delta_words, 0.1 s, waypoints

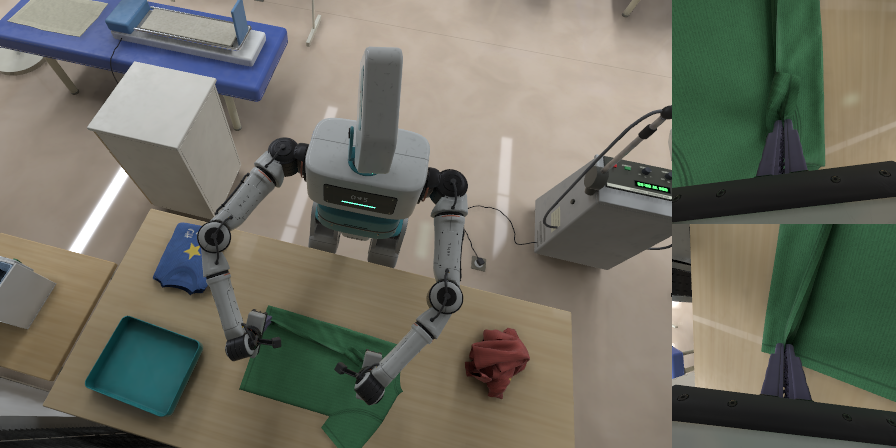R -199 1295 299, 12 87 48, -21 50 -84, 3. L 135 1292 165, 10 93 36, 22 -37 90, 3. Base. Camera 2100, 2 89 46, 100 -2 0

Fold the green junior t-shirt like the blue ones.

R right 0 tipaway 0 close 1 L right 4 up 46 away 22 tipnear 5 tipleft 2 close 2 B500500500
